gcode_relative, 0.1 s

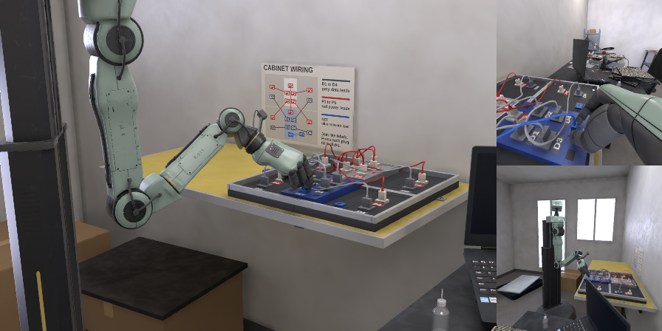R 553 81 73, 46 32 -83, 60 -80 2, 5, tips 21 40 148, 21 74 151, 9 54 76, -14 51 68. Base. Camera 161 -1481 531, 15 96 -24, 99 -16 -2

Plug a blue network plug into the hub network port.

G91 G1 X0.0 Y0.0 Z0.0 A0.0 B0.0 C0.0 S14.0
M100 (middle) 0.0 -1.0 7.2
M100 (ring) 0.0 1.0 1.2
